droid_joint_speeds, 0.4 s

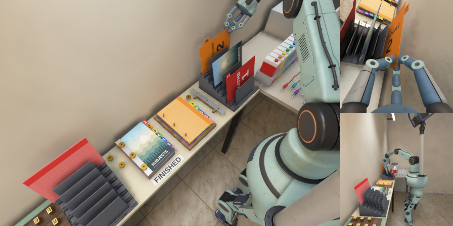R joints 47 62 44 43 101 -39, 514 -318 244, 17 73 -66, 98 -21 2, 1, tips 0 -10 147, 7 4 147, -6 4 148. Torso joints 316. Base. Camera 59 434 803, 45 -35 -82, -68 -73 -6

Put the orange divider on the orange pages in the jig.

[-0.01, -0.03, 0.01, 0.00, 0.01, 0.02, 0.68, 0.000, 0.061, -0.053, -0.072, -0.041, -0.083, 0.071, -0.041, -0.085, 0.000, 0.000, 0.000, 0.000]
